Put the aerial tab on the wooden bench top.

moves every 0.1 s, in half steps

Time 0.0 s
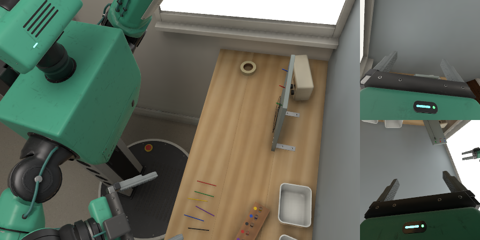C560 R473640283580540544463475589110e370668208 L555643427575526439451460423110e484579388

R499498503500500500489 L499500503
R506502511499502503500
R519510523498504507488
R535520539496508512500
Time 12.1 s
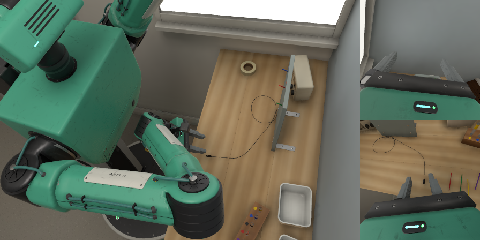C560 R485732355568573504502503400042e485643284 L555643427575526439451460423110e484579388

hold
hold
hold
hold
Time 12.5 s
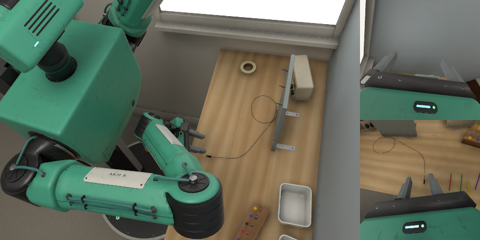C560 R485732355568573504502503400042e485643284 L555643427575526439451460423110e484579388

hold
hold
hold
hold
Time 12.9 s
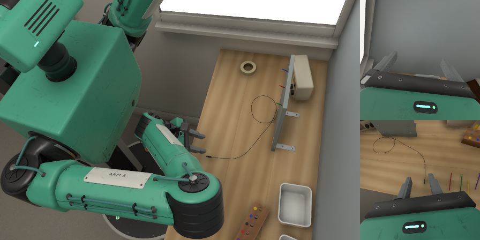C560 R485732355568573504502503400042e485643284 L555643427575526439451460423110e484579388

hold
hold
hold
hold
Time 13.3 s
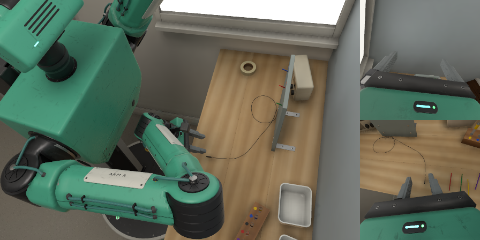C560 R485732355568573504502503400042e485643284 L555643427575526439451460423110e484579388

hold
hold
hold
hold
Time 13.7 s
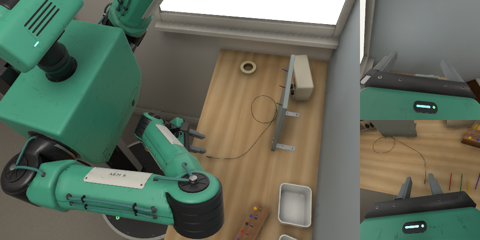C560 R485732355568573504502503400042e485643284 L555643427575526439451460423110e484579388

hold
hold
hold
hold
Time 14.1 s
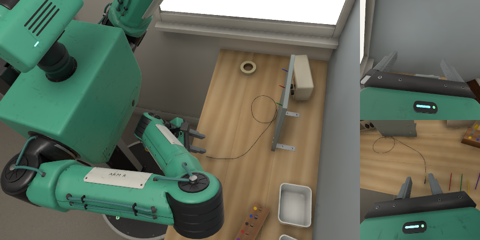C560 R485732355568573504502503400042e485643284 L555643427575526439451460423110e484579388

hold
hold
hold
hold
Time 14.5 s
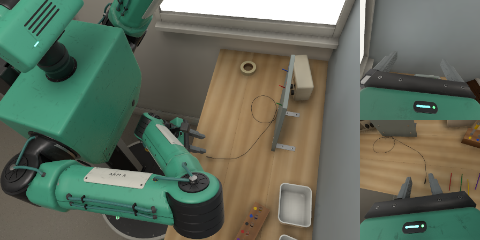C560 R485732355568573504502503400042e485643284 L555643427575526439451460423110e484579388

hold
hold
hold
hold
